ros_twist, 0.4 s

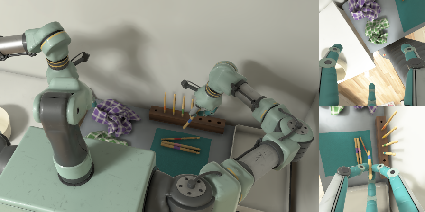R 560 -175 175, 14 27 -95, 81 -58 -5, 5, tips 0 -17 146, 7 4 146, -6 3 146. L 397 218 317, 0 0 -100, 0 -100 0, 142, tips 0 82 147, 71 -41 147, -71 -41 147. Camera -302 -239 1205, 63 15 -76, 24 -97 0

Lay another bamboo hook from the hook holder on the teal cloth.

right_twist: {linear: {x: -0.043, y: 0.000, z: -0.024}, angular: {x: 0.34, y: 0.34, z: -0.39}}
right_gripper: {position: 0.000}
right_thumb: {thumb_x: 0.000, thumb_y: 0.003, thumb_z: -0.002}
right_index: {index_x: 0.000, index_y: 0.000, index_z: 0.000}
right_middle: {middle_x: 0.000, middle_y: 0.000, middle_z: 0.000}
left_twist: {linear: {x: 0.000, y: 0.000, z: 0.000}, angular: {x: 0.00, y: 0.00, z: 0.00}}
left_gripper: {position: 0.142}
left_thumb: {thumb_x: 0.000, thumb_y: 0.000, thumb_z: 0.000}
left_index: {index_x: 0.000, index_y: 0.000, index_z: 0.000}
left_middle: {middle_x: 0.000, middle_y: 0.000, middle_z: 0.000}
